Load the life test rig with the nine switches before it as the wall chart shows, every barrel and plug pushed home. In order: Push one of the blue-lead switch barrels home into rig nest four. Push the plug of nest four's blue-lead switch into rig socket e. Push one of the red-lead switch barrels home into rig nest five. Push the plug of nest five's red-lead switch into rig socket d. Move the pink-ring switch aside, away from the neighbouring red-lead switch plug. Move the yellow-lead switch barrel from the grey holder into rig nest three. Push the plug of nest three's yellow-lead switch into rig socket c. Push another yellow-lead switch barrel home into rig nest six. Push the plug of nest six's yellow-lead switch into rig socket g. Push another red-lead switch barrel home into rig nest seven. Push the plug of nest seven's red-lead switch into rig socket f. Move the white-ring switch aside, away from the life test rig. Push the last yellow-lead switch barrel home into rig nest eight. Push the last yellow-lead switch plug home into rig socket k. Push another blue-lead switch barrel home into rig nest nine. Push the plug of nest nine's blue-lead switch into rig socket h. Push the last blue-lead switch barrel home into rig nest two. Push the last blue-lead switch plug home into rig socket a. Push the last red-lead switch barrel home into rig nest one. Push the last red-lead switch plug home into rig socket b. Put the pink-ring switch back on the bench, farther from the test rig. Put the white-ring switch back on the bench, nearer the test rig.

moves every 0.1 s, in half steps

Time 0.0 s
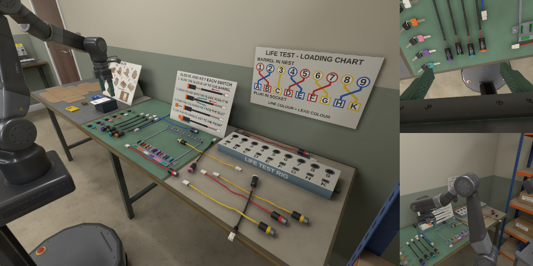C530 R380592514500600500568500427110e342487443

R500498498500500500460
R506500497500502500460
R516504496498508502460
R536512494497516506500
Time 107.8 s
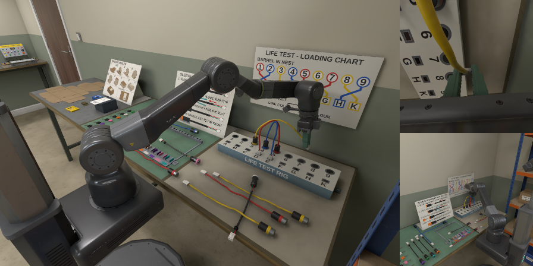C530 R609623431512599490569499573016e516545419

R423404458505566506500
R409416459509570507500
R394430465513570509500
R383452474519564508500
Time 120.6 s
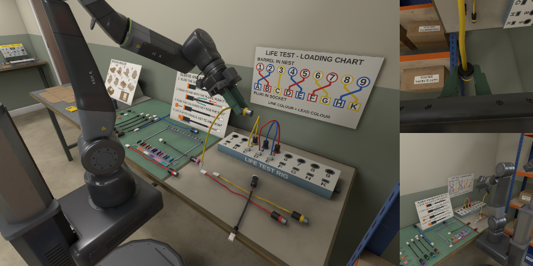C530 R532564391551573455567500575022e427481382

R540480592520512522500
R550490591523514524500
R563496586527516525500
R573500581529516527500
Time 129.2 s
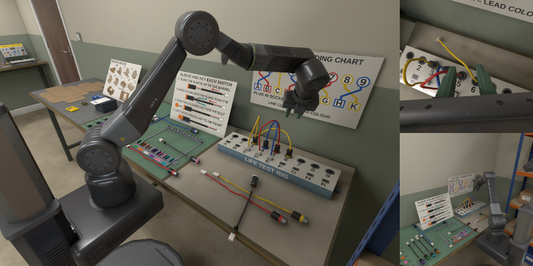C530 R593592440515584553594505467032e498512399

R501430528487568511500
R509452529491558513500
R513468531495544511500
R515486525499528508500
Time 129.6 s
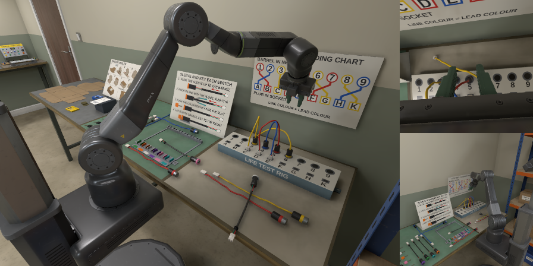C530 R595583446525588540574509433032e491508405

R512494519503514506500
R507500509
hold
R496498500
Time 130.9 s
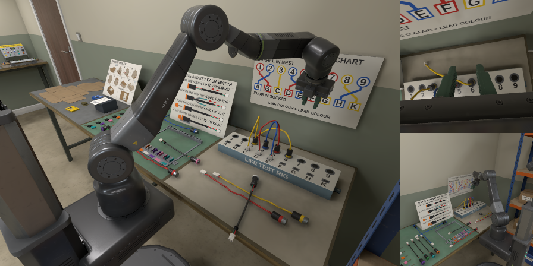C530 R610583437525588540571511431032e506510395

B500445500
B499451500
B499463499
B500478499
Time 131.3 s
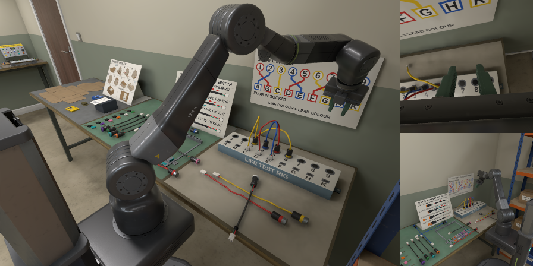C530 R626583422525588540571512431032e522510381

hold
hold
hold
hold
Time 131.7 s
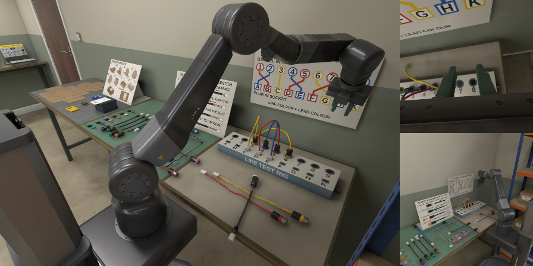C530 R627583422525588540571511431032e523509380

hold
hold
hold
R488498505498504502500
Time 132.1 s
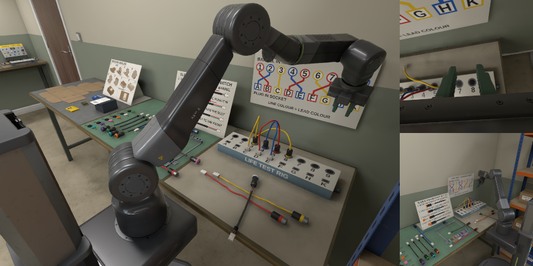C530 R627583421525588540571511431032e523510380

R477498512495510507500
R461500526491520513500
R446506540490530517500
R434518555490544523500
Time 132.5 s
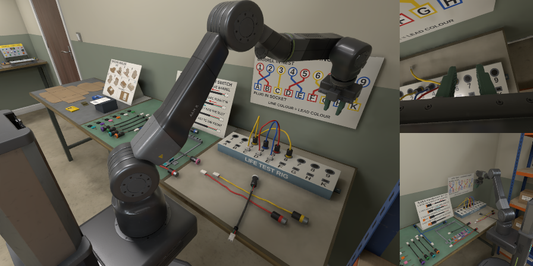C530 R620584427522592532560513421032e519508384

R425530568491556527500
R424542577493564529500
R424548579495568529500
R428554578501570526500
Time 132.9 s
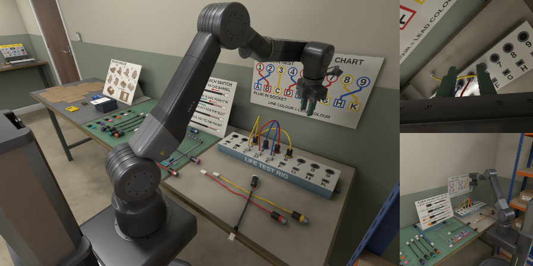C530 R605592442514597519515516403032e515509395

R430558578505568524500
R434562577508568521500
R438564577510568519500
R440566577512568517500
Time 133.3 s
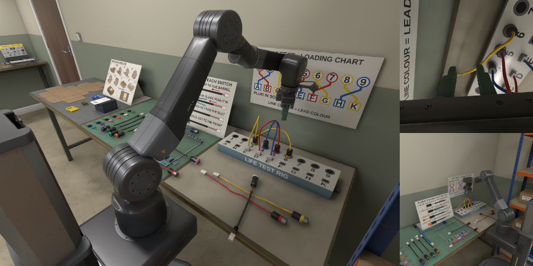C530 R591606459507598518463519409032e512513405

R442570577514566517500
R445574572513564513500
R453574567513560509500
R462566554513548507500
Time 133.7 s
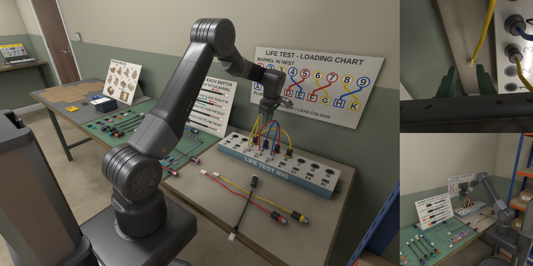C530 R579622475508597524424521438032e510518414

R472558539511534505500
R484542524506520501500
R493528513502510500500
R498510504
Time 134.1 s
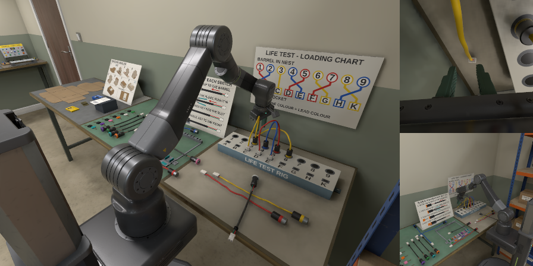C530 R576632482510596526414522454032e509522419

hold
hold
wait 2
R500500498
R502500496
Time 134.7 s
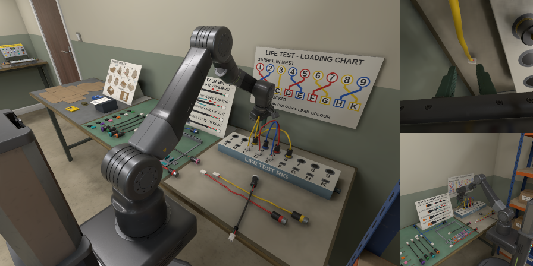C530 R576632482510596526414522454032e510522419

hold
hold
hold
R485512510502502500500
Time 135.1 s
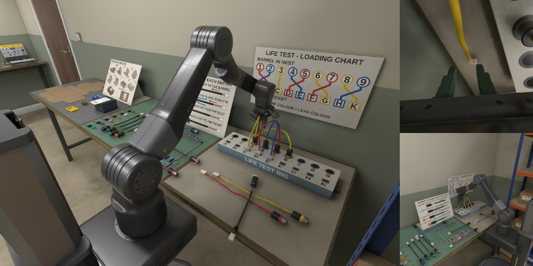C530 R576633481510596527414522454032e510522419

R474526519502504502500
R476536519
R487536511
R496534504502502500500
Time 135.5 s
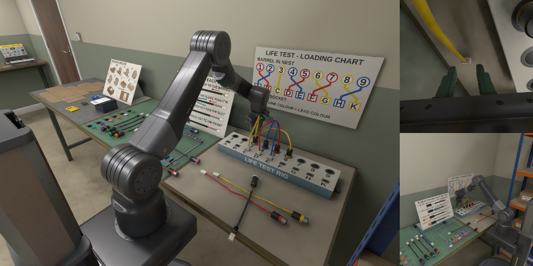C530 R572640485510596527413521456032e509526423

R502530500
R506524499
R506522499
R504518500
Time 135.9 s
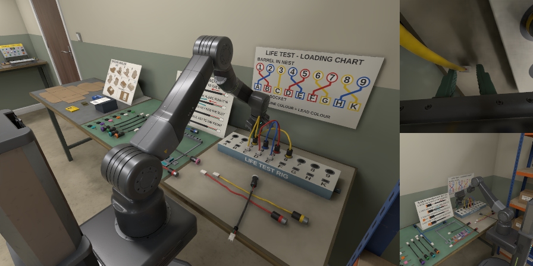C530 R573646485510596528413522457032e511529425

R502512500
R502506500
R500502498
hold
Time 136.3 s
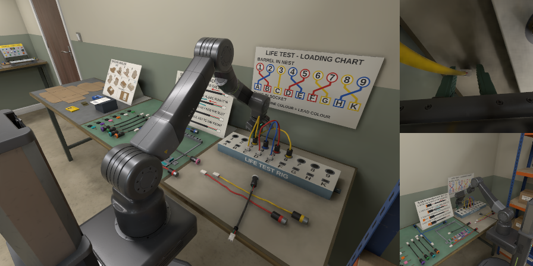C530 R573648485510596528413522457032e512531425

R498498498500500500468
hold
hold
hold
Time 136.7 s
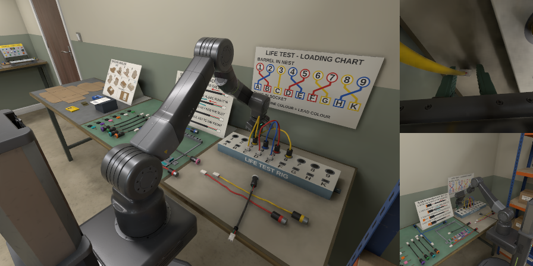C530 R573648485510596528413522457024e512531425

hold
hold
hold
hold
R500486498500498500500
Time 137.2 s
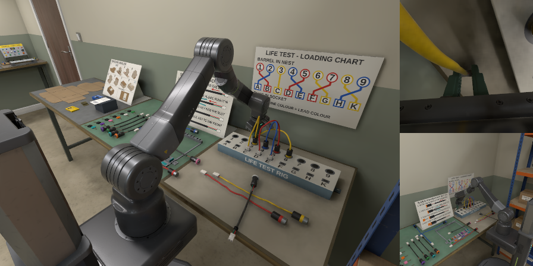C530 R573648485510596528413521456016e512531425

R500470496500496500500
R499444490498488500500
R498420484496476500500
R501398472496458498500
